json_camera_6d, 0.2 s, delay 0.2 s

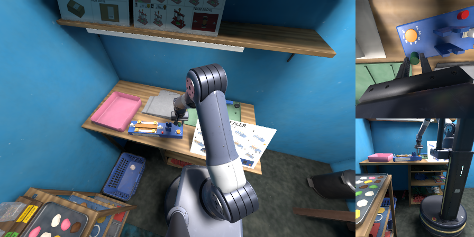R 13 37 859, -1 55 83, -100 -1 0, 28. Base. Head 14 56. Camera 1605, 0 -56 -83
{"arm": {"position": [0.013, 0.037, 0.859], "rotation": [-0.006, 0.834, -0.552, -1.000, -0.008, -0.002], "gripper": 0.028}, "base": [0.000, 0.000, 0.000], "head": [0.245, 0.977]}

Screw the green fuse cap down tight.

{"arm": {"position": [0.014, 0.037, 0.858], "rotation": [-0.604, 0.662, -0.443, -0.797, -0.507, 0.328], "gripper": 0.000}, "base": [0.000, 0.000, 0.000], "head": [0.244, 0.977]}
